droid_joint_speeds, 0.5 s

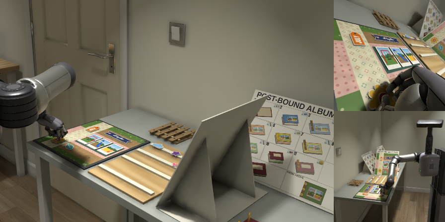R joints 93 -7 57 73 78 90 -13, 512 54 821, 26 4 -97, 18 -98 0, 0, tips 14 29 90, 15 48 91, 6 37 62, -8 34 55. Torso joints 759. Base. Camera -723 -888 1509, 87 35 -35, 38 -92 3

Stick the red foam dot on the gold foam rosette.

[-0.05, -0.01, -0.03, -0.02, -0.02, -0.03, 0.02, 1.00, 0.000, 0.000, 0.000, 0.000, 0.001, 0.002, 0.000, 0.000, 0.000, 0.000, 0.000, 0.000, 0.000, 0.000, 0.000, 0.000]
